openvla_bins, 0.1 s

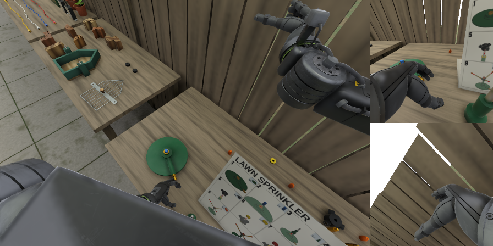R 202 -243 364, -46 -74 48, 89 -41 22, 81, tips 13 -10 103, 18 89 104, 3 90 105, -11 90 102, -24 88 86. L -36 280 646, 58 52 63, -18 83 -52, 53, tips 12 -6 105, 20 -72 105, 5 -73 105, -8 -34 55, -18 -33 50. Base. Camera 768, 0 -56 -83

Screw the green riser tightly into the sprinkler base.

128 128 128 128 128 128 255 128 128 128 128 128 128 128 128 128 128 128 128 128 128 128 133 137 123 128 130 135 167 128 128 128 128 128 128 128 128 128 128 128 128 128 128 128 128 128 128
